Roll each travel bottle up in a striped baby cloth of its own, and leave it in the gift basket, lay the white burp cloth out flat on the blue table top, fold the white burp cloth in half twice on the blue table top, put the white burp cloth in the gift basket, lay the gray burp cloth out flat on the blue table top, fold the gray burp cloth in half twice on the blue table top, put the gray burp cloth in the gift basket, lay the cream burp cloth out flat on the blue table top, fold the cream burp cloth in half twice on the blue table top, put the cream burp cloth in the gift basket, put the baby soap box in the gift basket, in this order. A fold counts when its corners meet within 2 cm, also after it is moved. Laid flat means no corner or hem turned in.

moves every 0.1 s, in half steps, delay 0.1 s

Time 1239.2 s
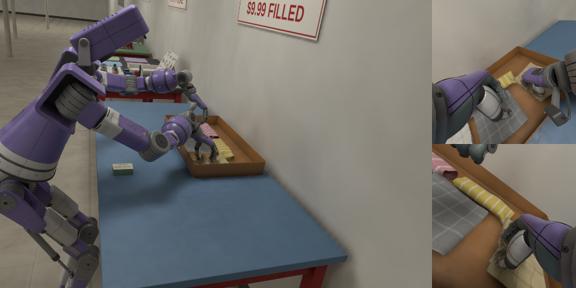C521 R508661620501600501595499530046t515519624i521579625m504581625r487578621e461620539 L492627646487597478401486496022t515472625i521434625m504434625r487434622e403598667

Rt500500501r500497500
Rm500498500
Rr500498500
Ri500498500m500498500
Rt500497500i500501500m500501500r500502501
Rt499487501i500510501m500510501r500513501
R503506499t499477500i500518500m500519500r500523500
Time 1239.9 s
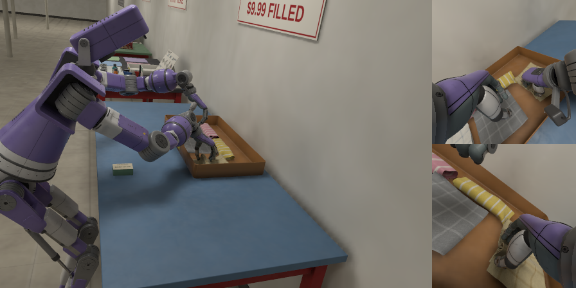C521 R508661620501600501595499530045t515519624i521579626m504579625r487575622e461620539 L492627646487597478401486496022t515472625i521434625m504434625r487434622e403598667

R504506499t500476500i500518500m500519500r500522499
R504506501t500480498i500515498m500515499r500514499
R504506501t501487498i500510498m500510499
Rt501491498i500507499m500503500
R502504501
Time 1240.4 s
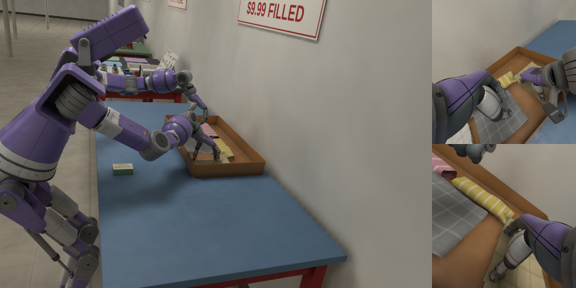C521 R509661620501600501595499530096t515491624i521603625m504603625r487600622e461620540 L492627646487597478401486496022t515472625i521434625m504434625r487434622e403598667

R502504501t500506501i500494501m500497500r500496500
R504504501t500515503i500489502m500495500r500495500
R504504499t501522504i500486502m500494500
R504504499t501517502m500495500r500497500
R504506499t501507501i500496501r500497500
